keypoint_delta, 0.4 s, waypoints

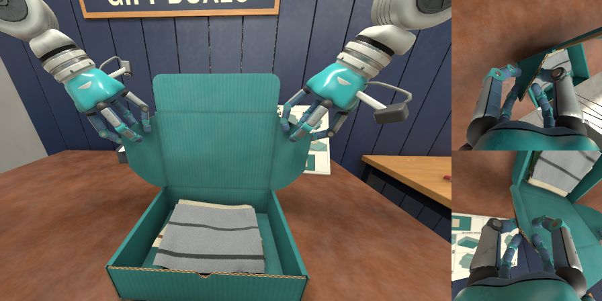R 145 82 301, -37 86 34, -80 -48 35, 28, tips 0 -21 123, 20 0 123, 0 21 123, -21 0 123. L -191 88 316, 40 87 30, 82 -48 30, 29, tips 0 21 123, 21 0 123, 0 -21 123, -20 0 123. Base. Head 0 22. Camera 331, 0 37 93, 100 0 0

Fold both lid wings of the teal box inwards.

R494501496499497504509501506t500503499i500500500m500500500r500500500 L506500496484507503508493508t500501501i500500500m500504499r500500500 B500500500
